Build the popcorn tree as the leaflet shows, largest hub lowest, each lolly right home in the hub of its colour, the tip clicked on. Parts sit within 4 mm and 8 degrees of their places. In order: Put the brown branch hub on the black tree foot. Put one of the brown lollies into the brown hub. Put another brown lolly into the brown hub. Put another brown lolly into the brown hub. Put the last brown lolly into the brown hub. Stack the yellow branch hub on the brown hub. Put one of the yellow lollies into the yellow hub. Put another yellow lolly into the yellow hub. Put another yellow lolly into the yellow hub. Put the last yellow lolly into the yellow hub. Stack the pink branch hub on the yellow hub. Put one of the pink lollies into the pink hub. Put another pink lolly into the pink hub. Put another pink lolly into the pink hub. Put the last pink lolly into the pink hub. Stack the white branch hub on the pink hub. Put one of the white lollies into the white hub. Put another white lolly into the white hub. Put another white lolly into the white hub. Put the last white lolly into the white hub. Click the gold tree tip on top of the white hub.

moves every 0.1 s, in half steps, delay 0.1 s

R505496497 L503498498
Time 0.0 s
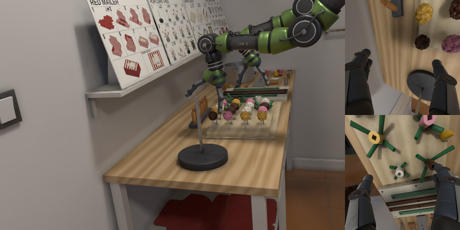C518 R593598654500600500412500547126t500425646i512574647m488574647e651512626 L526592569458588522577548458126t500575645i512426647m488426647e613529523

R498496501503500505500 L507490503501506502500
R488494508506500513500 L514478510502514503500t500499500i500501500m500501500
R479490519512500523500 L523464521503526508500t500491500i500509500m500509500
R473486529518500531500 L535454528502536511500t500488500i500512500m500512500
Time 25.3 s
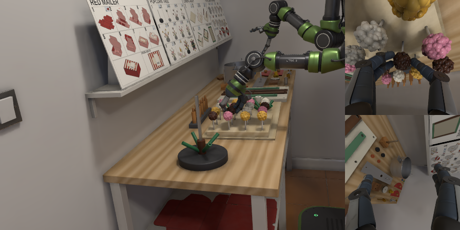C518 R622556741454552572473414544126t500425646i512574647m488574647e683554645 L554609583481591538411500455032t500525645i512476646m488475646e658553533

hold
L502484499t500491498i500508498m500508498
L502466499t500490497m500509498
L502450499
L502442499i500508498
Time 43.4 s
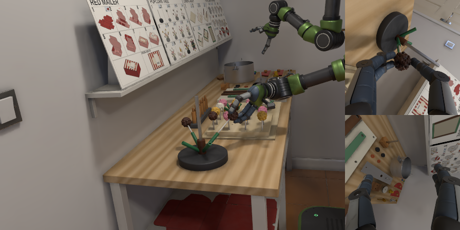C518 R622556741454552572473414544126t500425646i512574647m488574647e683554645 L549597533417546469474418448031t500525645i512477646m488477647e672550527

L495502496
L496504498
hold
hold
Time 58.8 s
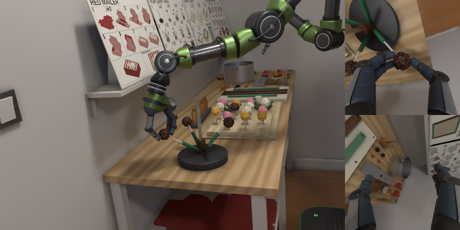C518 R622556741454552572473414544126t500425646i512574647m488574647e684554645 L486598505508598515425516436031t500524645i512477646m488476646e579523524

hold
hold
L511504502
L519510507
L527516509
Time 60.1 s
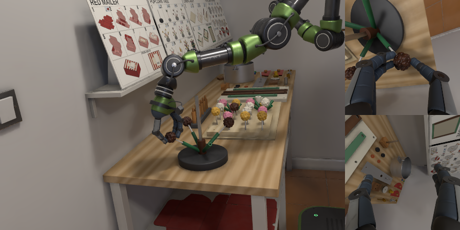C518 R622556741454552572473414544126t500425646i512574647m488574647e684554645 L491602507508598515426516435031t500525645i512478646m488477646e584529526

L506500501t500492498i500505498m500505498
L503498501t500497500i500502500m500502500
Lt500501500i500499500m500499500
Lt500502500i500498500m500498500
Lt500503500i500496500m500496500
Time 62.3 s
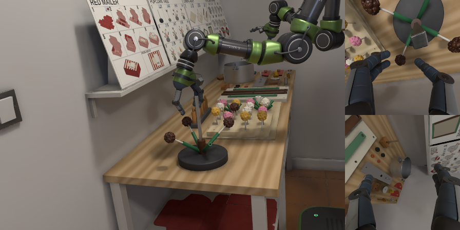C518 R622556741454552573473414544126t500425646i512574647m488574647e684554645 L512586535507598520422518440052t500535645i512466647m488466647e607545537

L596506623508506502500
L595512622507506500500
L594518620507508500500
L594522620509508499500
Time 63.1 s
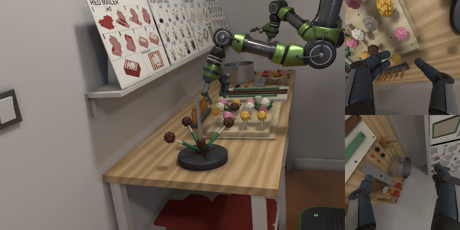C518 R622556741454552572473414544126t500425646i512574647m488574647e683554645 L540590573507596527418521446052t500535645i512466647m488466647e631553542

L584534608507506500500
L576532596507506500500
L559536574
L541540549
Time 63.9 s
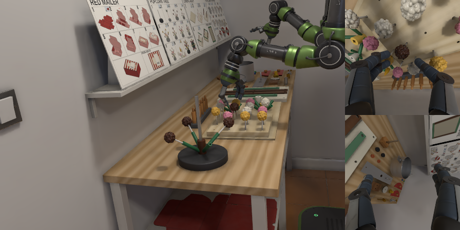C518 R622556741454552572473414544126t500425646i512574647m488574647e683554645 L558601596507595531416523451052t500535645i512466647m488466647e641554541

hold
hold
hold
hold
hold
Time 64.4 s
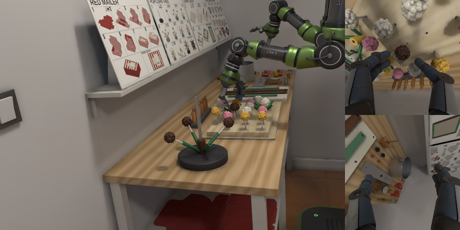C518 R622556741454552572473414544126t500425646i512574647m488574647e683554645 L559602597507595531416523451052t500535645i512466647m488466647e641554541

L502500496
hold
L500500496
L501500497
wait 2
L504514502
L507528503t500496501i500504500m500504500
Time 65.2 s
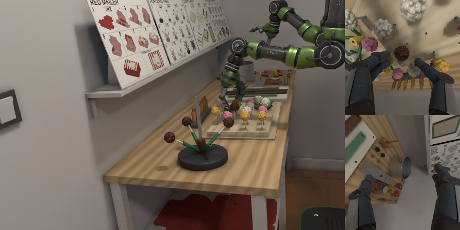C518 R622556741454552572473414544126t500425646i512574647m488574647e683554645 L558602596507595531416523451052t500535645i512466647m488466647e642554541

L509540506t500497500i500503500m500503500
L509540506t500494499i500505499m500505499
L508530505t500498500i500502500m500502500
Lt500495499i500504499m500504499
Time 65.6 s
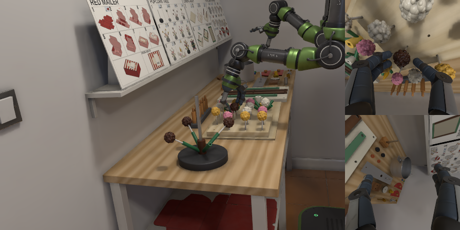C518 R622556741454552572473414544126t500425646i512574647m488574647e683554645 L559607598508595531416523451044t500531645i512470646m488470646e642554541

Lt500501500i500500501m500500501
Lt500497500i500504500m500504500
Lt500496501i500505500m500505500
hold
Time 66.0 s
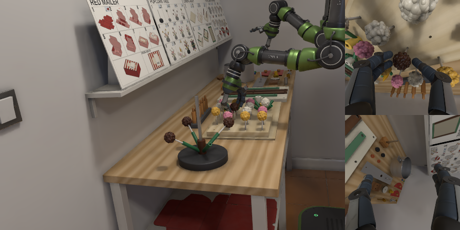C518 R622556741454552572473414544126t500425646i512574647m488574647e683554645 L560609598507595531416523451039t500528645i512473647m488473647e642554541

Lt500496500i500505500m500505500
Lt500498500i500501500m500501500
Lt500495498i500503499m500503499
Lt500492497i500505498m500506498
Lt500491497i500507498m500507498
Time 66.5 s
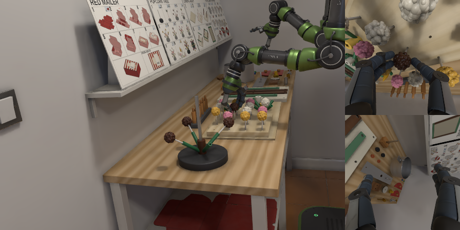C518 R622556741454552572473414544126t500425646i512574647m488574647e683554645 L560609598507595531416523451034t500526645i512475647m488475647e642554541

Lm500507498
Lm500507498
hold
hold
L502484499t500490497i500508498m500509498
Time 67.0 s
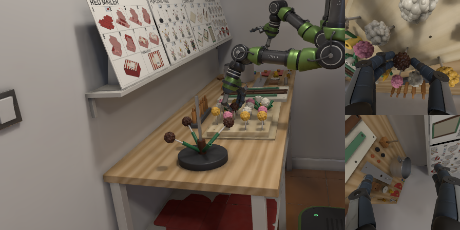C518 R622556741454552572473414544126t500425646i512574647m488574647e683554645 L560609598507595531416523451032t500525645i512476646m488476646e642554541

L502466499t500489497i500509498
L502450499
L502442499
L502444499
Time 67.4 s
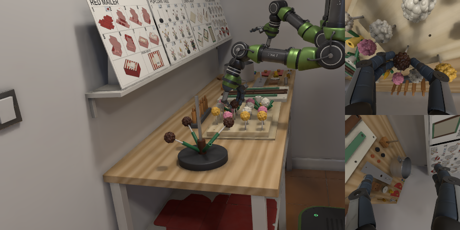C518 R622556741454552572473414544126t500425646i512574647m488574647e683554645 L560605598507595531416523451031t500524645i512476646m488476646e642554541

L502452499
L501468497
L501482497
hold
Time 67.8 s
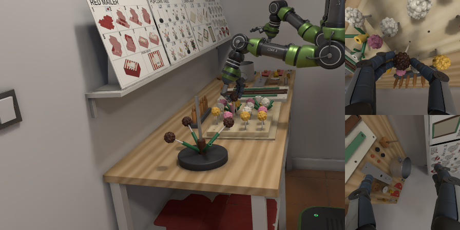C518 R622556741454552572473414544126t500425646i512574647m488574647e683554645 L560598598507595531416523451031t500524645i512477646m488476646e642554541

hold
hold
hold
L490488480509500499500
L474478460518500495500
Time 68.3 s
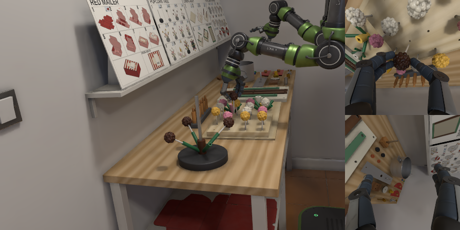C518 R622556741454552572473414544126t500425646i512574647m488574647e683554645 L560597598507595531416523451031t500524645i512477646m488476646e641554542

L454466429531500492500
L443458404540500491500
L435454380546500494500
L437454365548498500500
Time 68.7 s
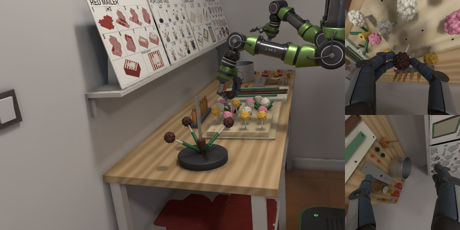C518 R622556741454552572473414544126t500425646i512574647m488574647e683554645 L554593590511590543417532454031t500524645i512476646m488476646e641554541

L442458354547494506500
L450464349541490509500
L457472345538488511500
L465480342535484513500
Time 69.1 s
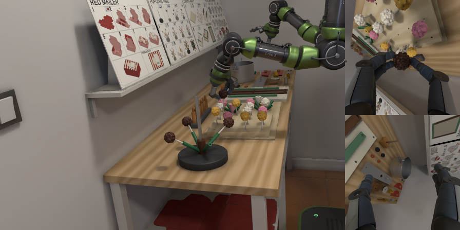C518 R622556741454552572473414544126t500425646i512574647m488574647e683554645 L545586570510576564418542462031t500524645i512477646m488476646e638554538

L471488340530482514500
L474494338528480513500
L477500339526478511500
L481506338524476511500
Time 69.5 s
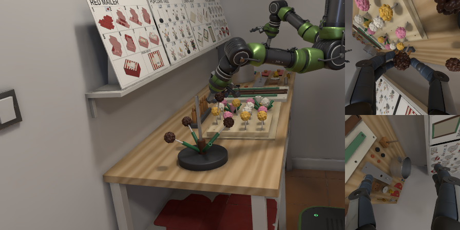C518 R622556741454552572473414544126t500425646i512574647m488574647e683554645 L539584546499564577418544462031t500524645i512477646m488476646e636553534

L484512339523474509500
L487516339522472505500
L490520340521472503500
L492526341522472500500
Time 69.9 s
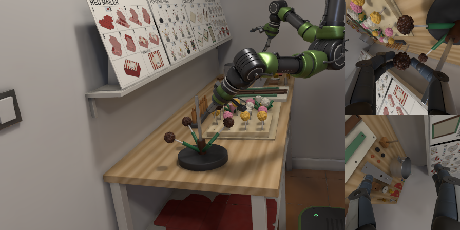C518 R622556741454552572473414544126t500425646i512574647m488574647e683554645 L535585522486553583421545458031t500524645i512477646m488476646e631552528

L493532342525474494500
L496536346527474487500
L496536357527476483500
L497534378526478481500
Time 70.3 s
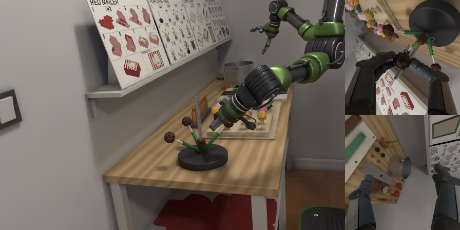C518 R622556741454552572473414544126t500425646i512574647m488574647e683554645 L534589498475542587429553454031t500524645i512477646m488476646e624548516

L494536421519484485500
L492536465
L492528495
L495518508
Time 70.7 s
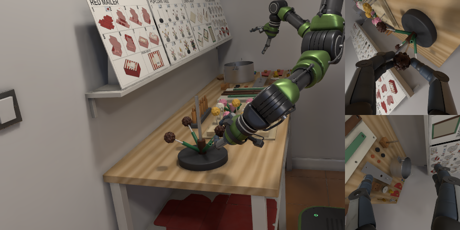C518 R622555740454551573473414544126t500425646i512574647m488574647e683554645 L532595483470534589438564455031t500524645i512477646m488476646e616542503

hold
hold
hold
hold
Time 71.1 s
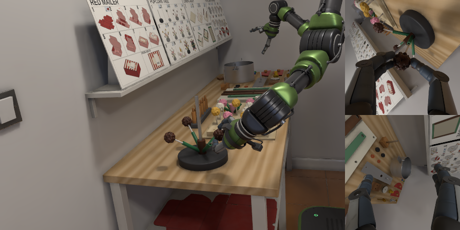C518 R622556741454552572473414544126t500425646i512574647m488574647e683554645 L531598484469534589438564454031t500524645i512477646m488476646e615541503

hold
hold
L502496503
hold
hold
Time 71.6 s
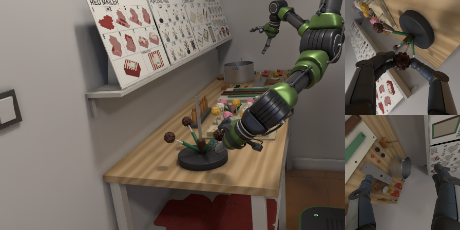C518 R622555741454552573473414544126t500425646i512574647m488574647e683554645 L531598484469534589439564454031t500524645i512477646m488476646e615541503

hold
hold
Lt500491498i500509497m500510497
hold
hold
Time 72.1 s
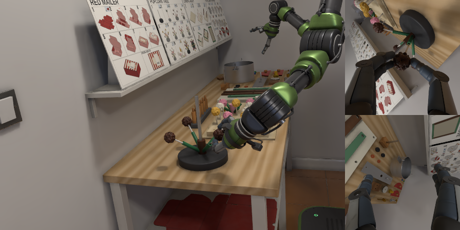C518 R622555741454551573473414544126t500425646i512574647m488574647e683554645 L531597484469534589438564454031t500524645i512477646m488476646e615541503

L502498503
L500498507502500499500
L499502510
L499504513
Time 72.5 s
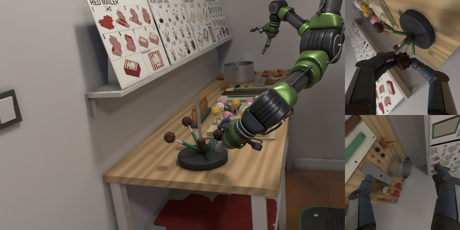C518 R622555741454552573473414544126t500425646i512574647m488574647e683554645 L531597485469534589439565454031t500525645i512477646m488477646e615542503

L498506511
L499504510
L498502508
L500502507
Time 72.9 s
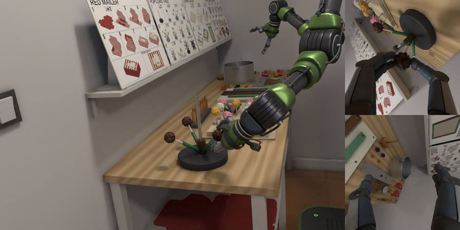C518 R622555741454552573473414544126t500425646i512574647m488574647e683554645 L530599486470533589439565455031t500525645i512477646m488477646e615542504

L500502507
L500504507
hold
hold
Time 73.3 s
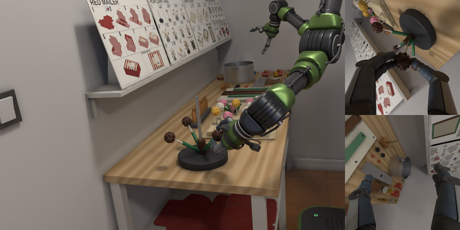C518 R622555740454551573473414544126t500425646i512574647m488574647e683554645 L530599486469533589439565455030t500525645i512478646m488477646e615542504

hold
L504496502
L507492496
L508492495t500489497i500507498m500508498
L506492494
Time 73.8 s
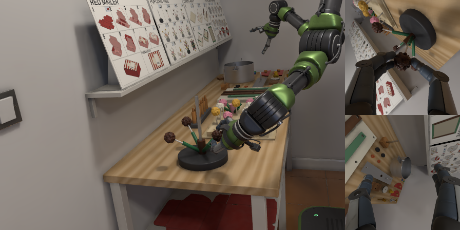C518 R622556741454552573473414544126t500425646i512574647m488574647e683554645 L530599486470533589439565455030t500525645i512478646m488477646e615542504

hold
L503494498
hold
hold
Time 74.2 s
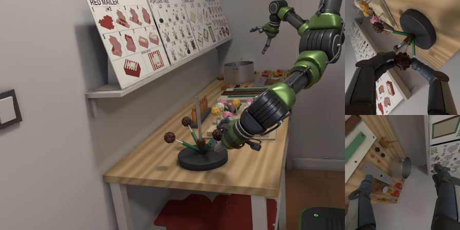C518 R622555741454551573473414544126t500425646i512574647m488574647e683554645 L531598486470533589439565455030t500525645i512478646m488477646e615542503

L503498501
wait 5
L505498504497496502500
L506500506492494503500
L507500507492494503500
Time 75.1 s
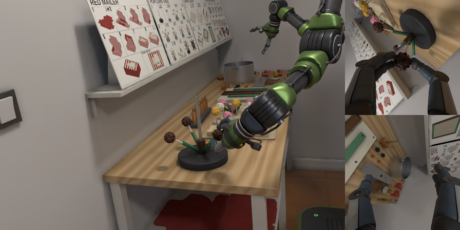C518 R622555740454551573473414544126t500425646i512574647m488574647e683554645 L531598485469534589439564454030t500525645i512478646m488477646e615542504

L504500507
L502500506
L502502506
L499502506
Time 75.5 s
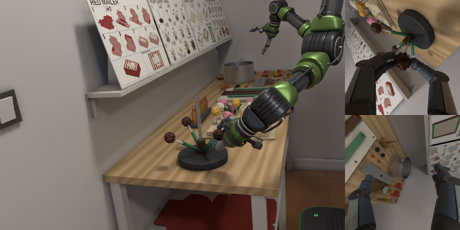C518 R622556741454552572473414544126t500425646i512574647m488574647e683554645 L531598486467536587439562451030t500525645i512478646m488477646e618544506

L499502506
L499502506
L500502507
hold
